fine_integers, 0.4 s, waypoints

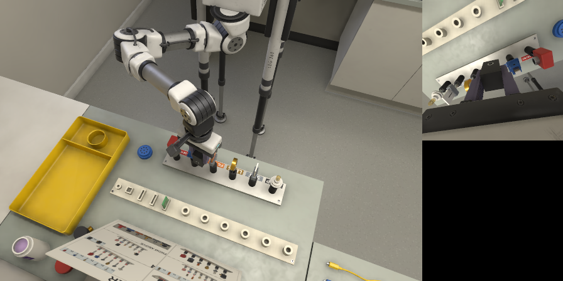R 705 74 182, 4 -1 -100, -20 -98 0, 31. Base. Camera 1035 245 903, -47 -19 -86, -36 93 -1
70503,7404,18237,31207,-3168,617,3114,0,0,0

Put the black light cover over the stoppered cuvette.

66379,2957,18747,31400,-75,489,2530,-11,17,0
